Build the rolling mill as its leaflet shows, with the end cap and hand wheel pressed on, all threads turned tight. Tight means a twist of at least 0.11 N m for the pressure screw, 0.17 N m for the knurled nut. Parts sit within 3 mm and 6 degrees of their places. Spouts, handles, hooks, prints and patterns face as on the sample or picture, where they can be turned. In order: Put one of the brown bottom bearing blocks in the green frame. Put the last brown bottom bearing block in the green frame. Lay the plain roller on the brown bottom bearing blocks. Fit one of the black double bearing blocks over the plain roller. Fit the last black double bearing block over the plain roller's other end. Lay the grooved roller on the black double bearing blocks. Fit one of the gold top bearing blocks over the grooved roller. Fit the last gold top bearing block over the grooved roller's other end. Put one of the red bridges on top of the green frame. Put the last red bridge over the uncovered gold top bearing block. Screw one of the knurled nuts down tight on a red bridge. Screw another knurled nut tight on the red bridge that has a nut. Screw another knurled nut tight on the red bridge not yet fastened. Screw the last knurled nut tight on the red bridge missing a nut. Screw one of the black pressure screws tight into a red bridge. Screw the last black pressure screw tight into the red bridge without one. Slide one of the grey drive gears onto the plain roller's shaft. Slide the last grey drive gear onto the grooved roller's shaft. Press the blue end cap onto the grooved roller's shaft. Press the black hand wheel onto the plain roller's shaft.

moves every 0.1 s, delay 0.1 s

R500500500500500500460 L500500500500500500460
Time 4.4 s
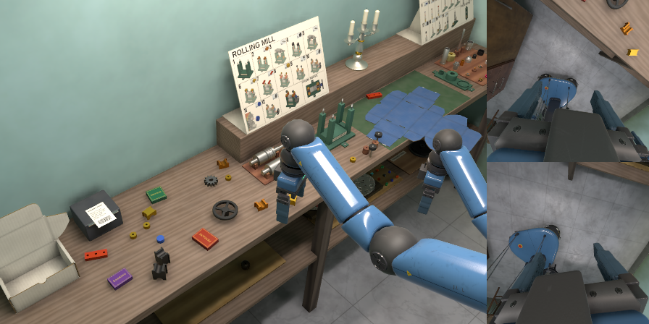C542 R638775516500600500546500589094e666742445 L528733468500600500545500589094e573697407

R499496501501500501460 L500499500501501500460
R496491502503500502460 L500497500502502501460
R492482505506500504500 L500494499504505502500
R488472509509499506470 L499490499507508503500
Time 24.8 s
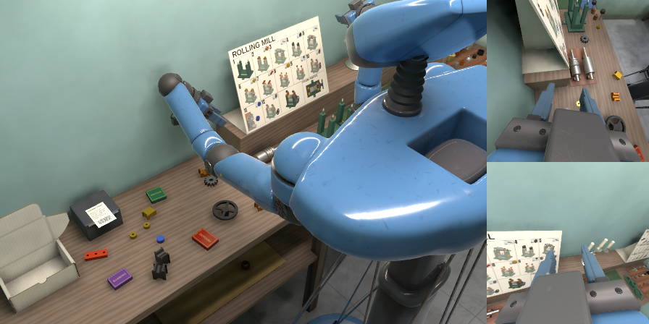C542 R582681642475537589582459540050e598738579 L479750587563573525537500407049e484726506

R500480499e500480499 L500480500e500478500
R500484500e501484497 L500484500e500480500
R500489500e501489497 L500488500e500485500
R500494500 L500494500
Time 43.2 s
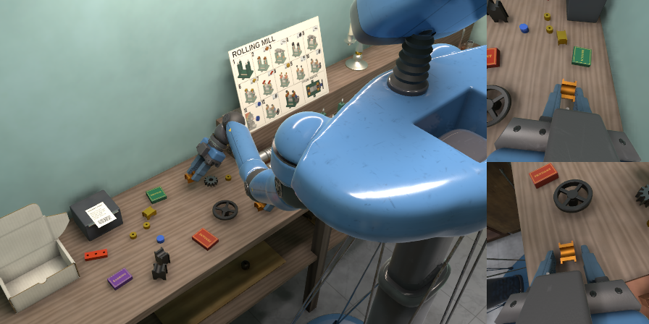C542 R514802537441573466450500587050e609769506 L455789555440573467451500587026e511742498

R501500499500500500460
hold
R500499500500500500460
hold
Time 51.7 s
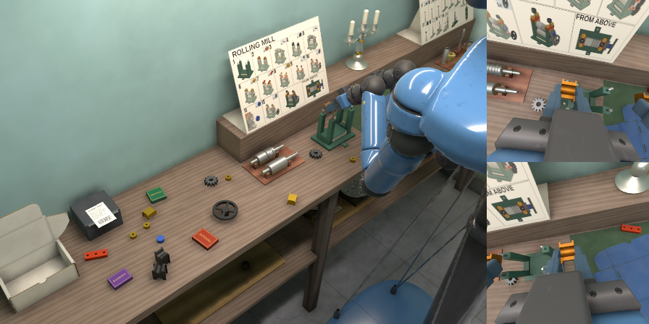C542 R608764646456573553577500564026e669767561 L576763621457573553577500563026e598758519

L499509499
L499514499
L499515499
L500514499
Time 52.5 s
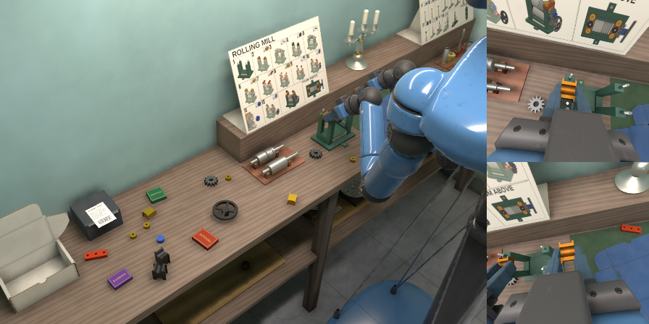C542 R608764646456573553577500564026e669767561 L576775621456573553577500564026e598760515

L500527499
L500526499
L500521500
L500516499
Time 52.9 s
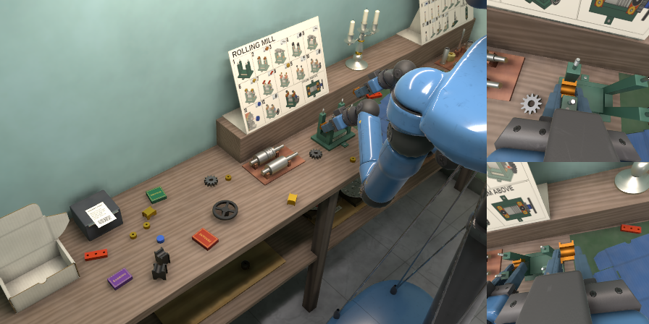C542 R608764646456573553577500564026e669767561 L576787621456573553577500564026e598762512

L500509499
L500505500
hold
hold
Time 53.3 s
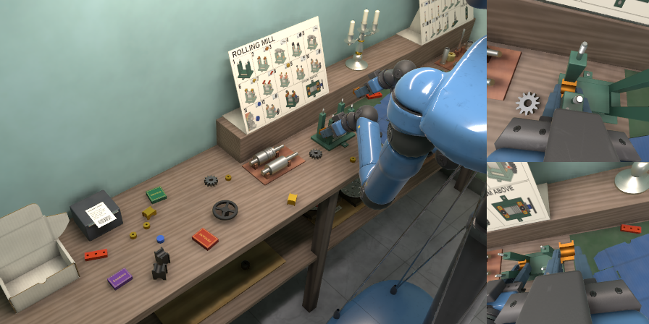C542 R608764646456573553577500564026e669767561 L576792621456573553577500564026e598762511

L500500499500500500525
hold
hold
hold
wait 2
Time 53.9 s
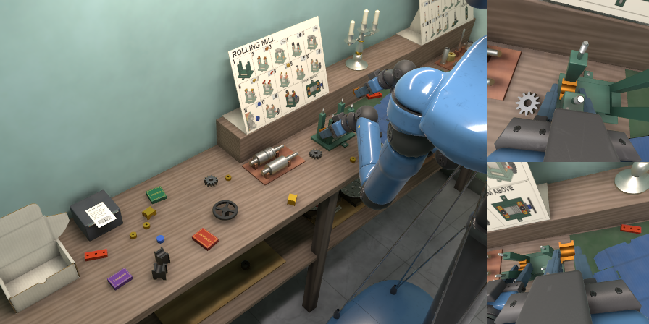C542 R608764646456573553577500564026e669767561 L576793621456573553577500564043e597762511

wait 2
L501499500
L500496500
L500491500
L500481500
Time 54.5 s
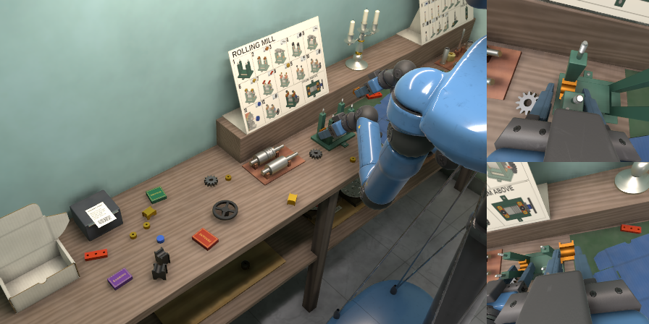C542 R608764646456573553577500564026e669767561 L576792621456573553577500564051e598762511

L500470500
L500460500
R500499499 L500453500500499500500
R498495498 L500452500500497498500
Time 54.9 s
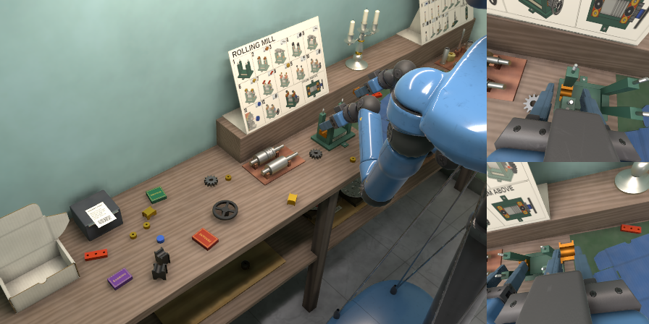C542 R608764646456573553577500564026e669767561 L576780621456573553577500564051e598761514

R494492495 L499456499500495495500
R488492491 L495467495501493493500
R483493487 L490477491502490490500
R480498485 L483487487502488488500
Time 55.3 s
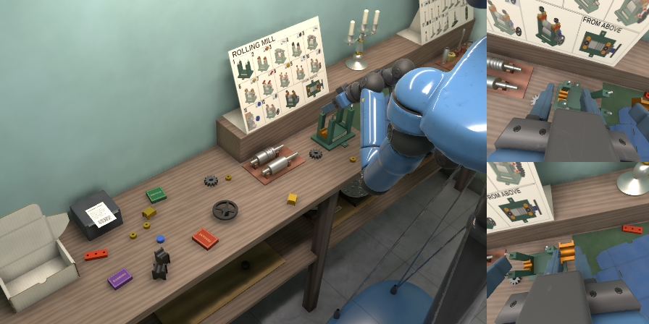C542 R605761644456573553577500564026e668767561 L575761620458575550572494569051e597757521

R481503485500499500500 L479494483501487488500
R486506488 L476499481501486488500
R492507493 L475500480501486488500
R497504497 L475501480500486489500
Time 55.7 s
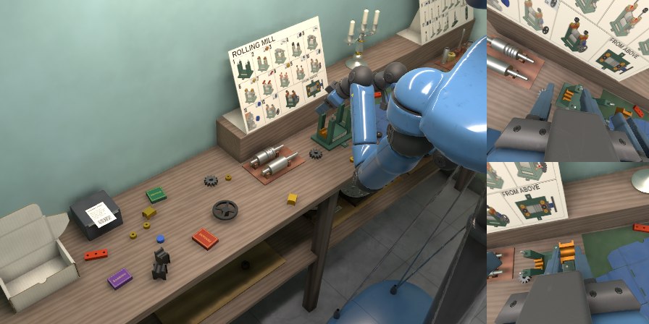C542 R597762638456573553577500564026e666767560 L566757613463582544555480581051e593757522

R499501499 L476501480500485489500
L476501480500485489500
L475501480501486490500
L475500480502485491500
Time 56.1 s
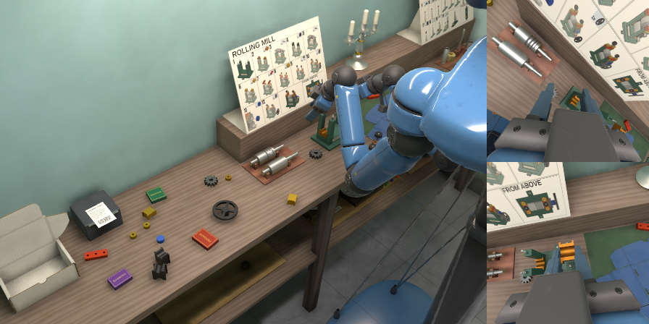C542 R596763638456573553577500564026e666767559 L555758604469587537531472591051e586757521

L475500480503485491500
L475501480504485492500
L475502481505485492500
L478507483503485492500
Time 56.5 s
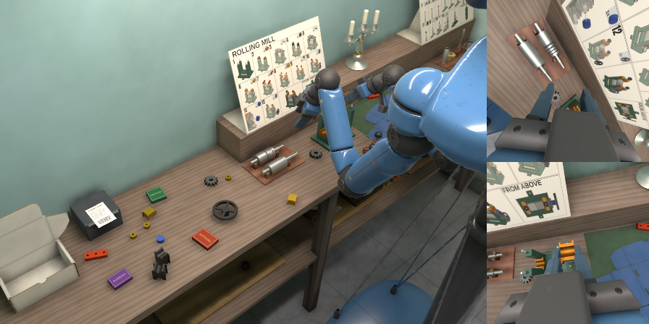C542 R596763638456573553577500564026e666767559 L544758595473590535505465594051e581758518

L481512485501485492500
L486519488499485492500
L489524490497485491500
L491526490495485491500
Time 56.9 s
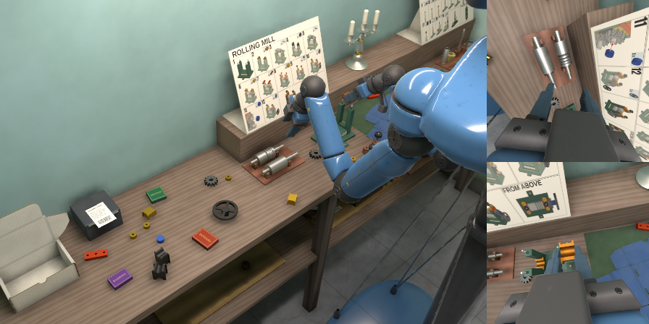C542 R596763637456573553577500564026e666767559 L536764588477592531479464591051e577759514

L492526490495485491500
L492526491495485491500
L492526491494486491500
L492524491494487492500
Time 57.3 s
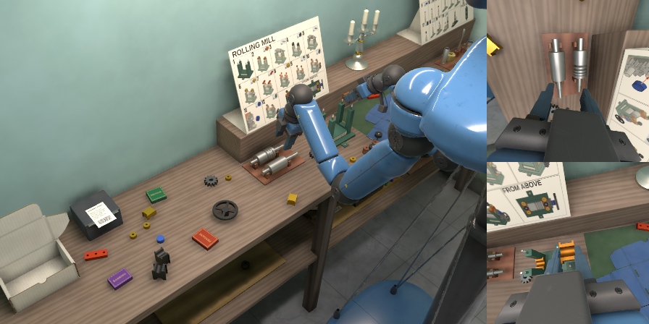C542 R596763638456573553577500564026e666767559 L532776584484597519453476585051e575759513

L494521492495488494500
L496514495497492496500
L497508497498495498500
L499503498
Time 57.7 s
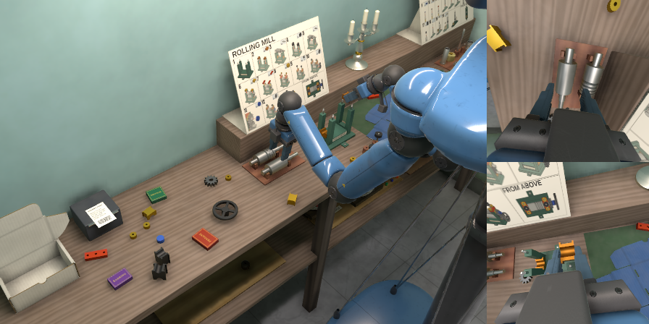C542 R596763638456573553577500564026e666767559 L529785581492599510438487577051e573758513

hold
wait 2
L500500500
hold
R500499499
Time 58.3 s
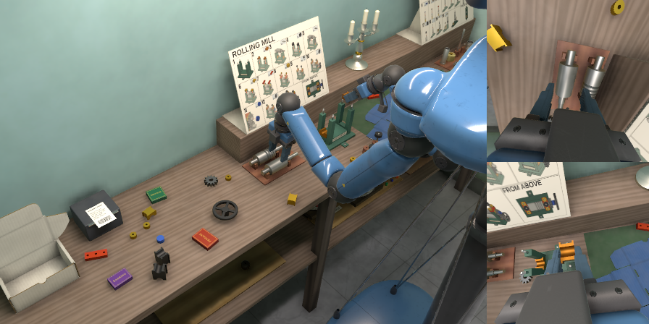C542 R596763637456573553577500564026e666767559 L528786581492599509436488576051e573758513

hold
R500499500
R500499500
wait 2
R500502499
R500505499
R500510500
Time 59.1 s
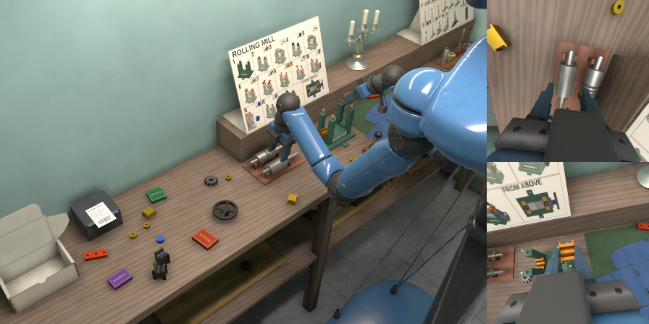C542 R596764637456573553577500564026e667767559 L528786581492599509436488576051e573758513

R500514500
R501515499
R501514499
R500516500
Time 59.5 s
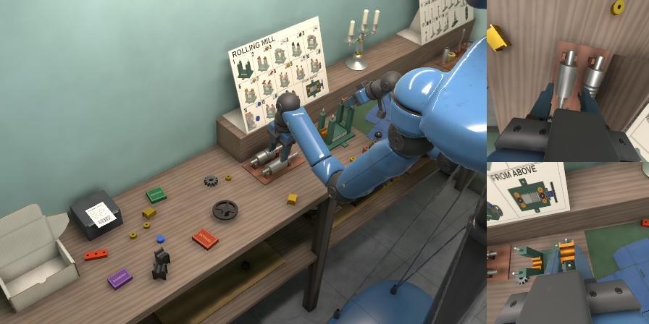C542 R596770637456573553577500564026e669768556 L528786581492599509436488576051e573758513

R500520500
R500524499
R500527499
R500527499
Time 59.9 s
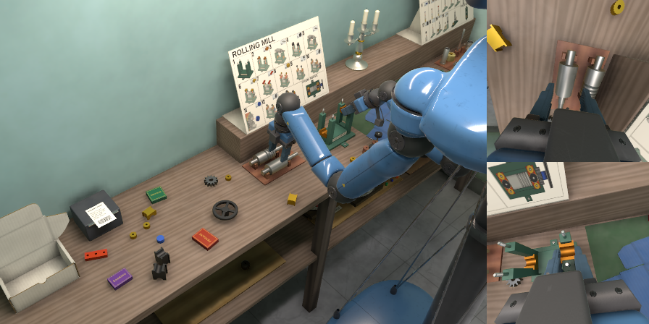C542 R596780637456573553577500564026e672768553 L528786581492599509436488576051e573758513

R500525499
R500521499499501500500
R500515500
R500509499500500500500
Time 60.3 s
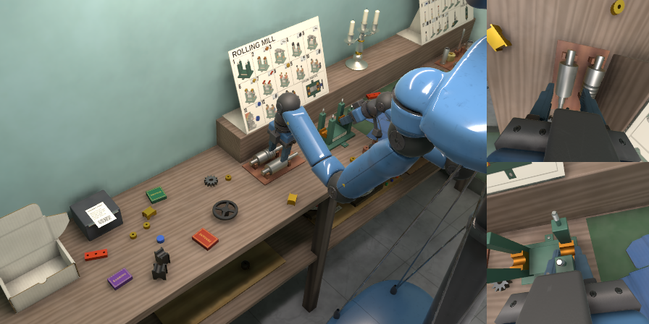C542 R596791637457573552577500563026e674769550 L528786581492599509436488576051e573758513

R500505499
hold
hold
R500500499500500500524
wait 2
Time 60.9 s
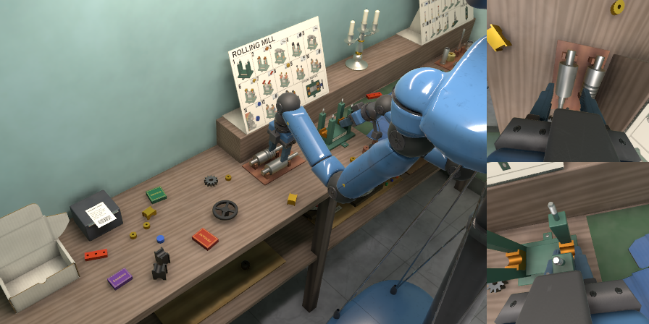C542 R596793637457573553577500564026e675769550 L528786581492599509436488576051e573758513

hold
hold
hold
hold
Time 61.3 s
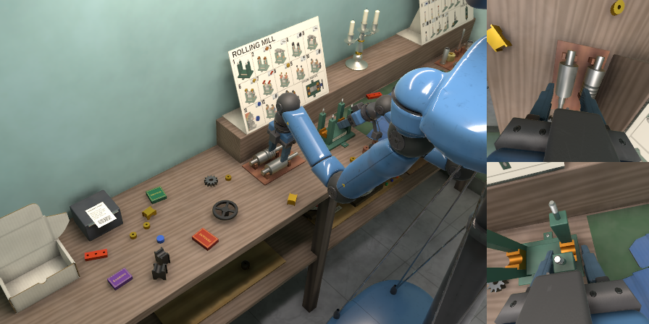C542 R596793637457573553577500564050e675769550 L528786581492599509436488576051e573758513

R500496501
R500492501
R500483500
R500473500
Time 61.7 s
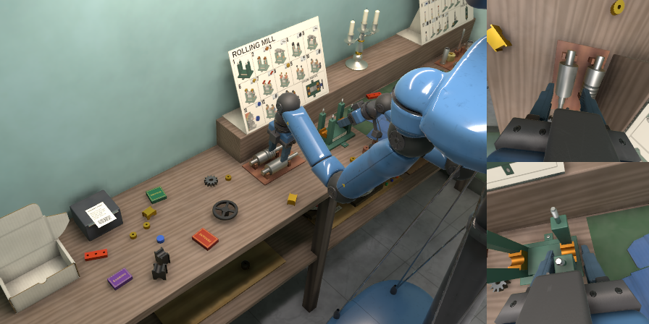C542 R596790637457573553577500564050e675769550 L528786581492599509436488576051e573758513

R500462500
R500455500
R502453500
R505455501
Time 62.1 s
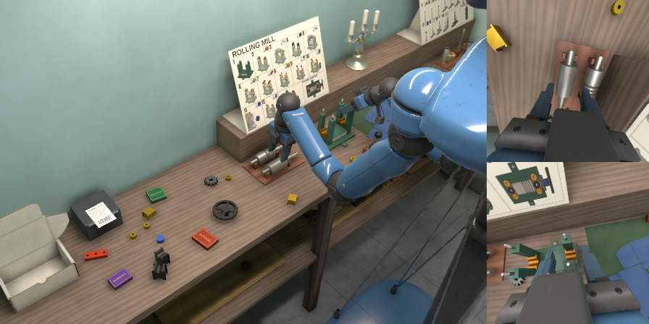C542 R596773637456573553577500564050e671768554 L528786581492599509436488576051e573758513

R513462503
R522472505
R534484508
R542493510
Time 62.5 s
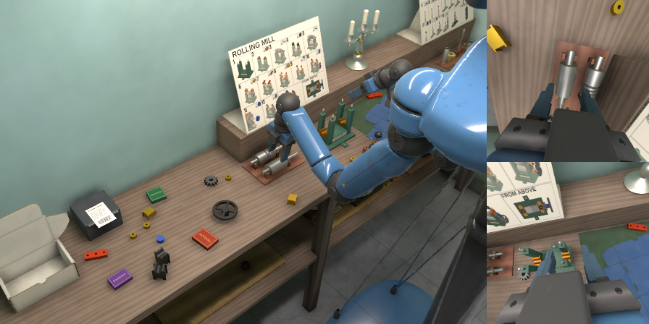C542 R604758639456573553577500564050e667767560 L528786581492599509436488576051e573758513

R546500510
R544504510
R535508508
R525512505
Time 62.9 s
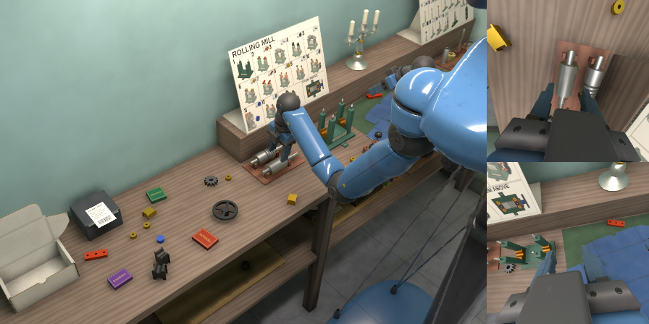C542 R623758643456573553577500564050e673768558 L528786581492599509436488576051e573758513

R515512503
R507510501
R502506501
R500502500
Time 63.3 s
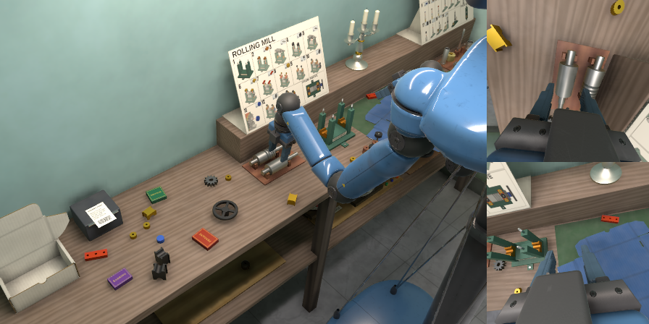C542 R629763644456573553577500564050e676768554 L528786581492599509436488576051e573758513

hold
hold
L500503500
L500507500
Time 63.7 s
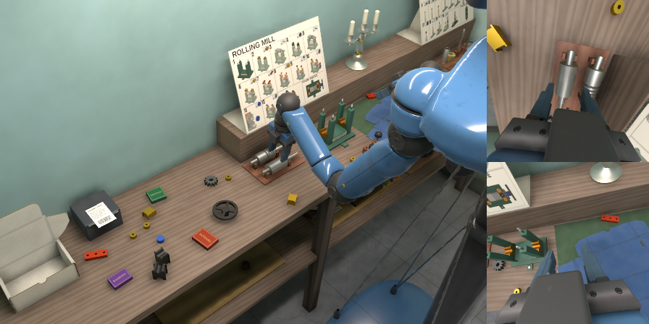C542 R629763644457573553577500564050e676768553 L528786581492599509436488576051e573758513

L501513501
L501517501
L500520500
L500521500
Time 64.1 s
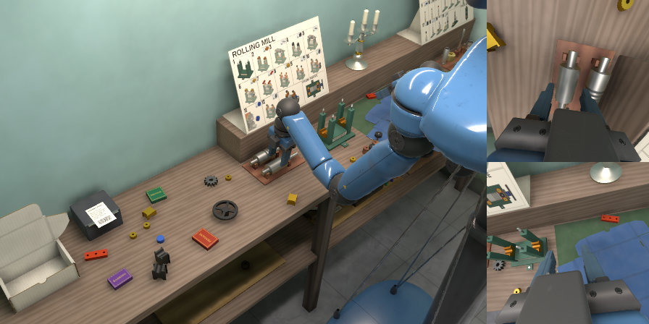C542 R629763644457573553577500564050e676768553 L529793581492599509436488576051e574759512

L500518500
L500513500
L500508499
L500504499
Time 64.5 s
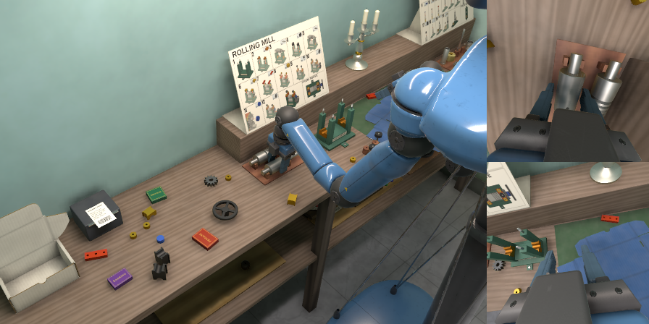C542 R629763644457573553577500564050e676768554 L528800581492599509436488576051e575760510

L500502500
hold
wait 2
L500499500500501500460
L500499500500501500460
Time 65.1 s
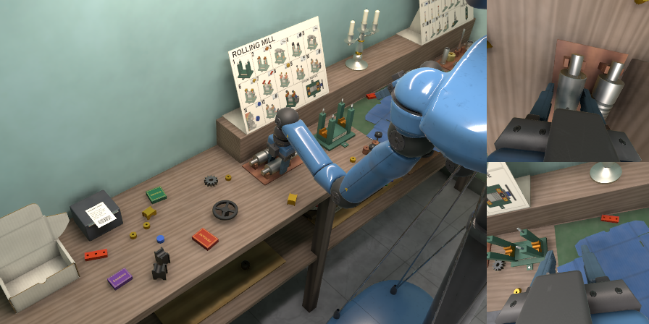C542 R629763644457573553577500564050e676768554 L528801581492599509436488576051e575760510

L500500500500500500460
hold
L500500500500500500460
L501500499500500500490
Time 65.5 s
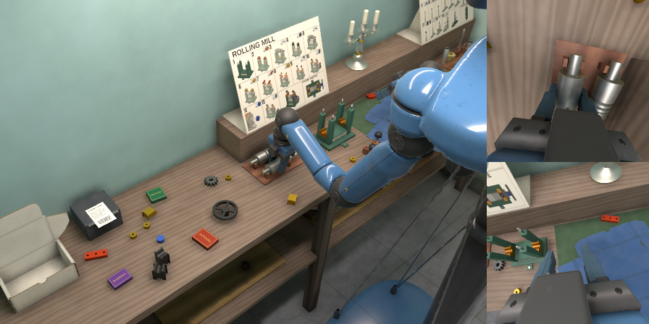C542 R629763644457573553577500564050e676768554 L528801581492599509437488576041e575760510

L501498499500500500490
L501495499500500499490
L500487500
L500477501
L502467502502500502500
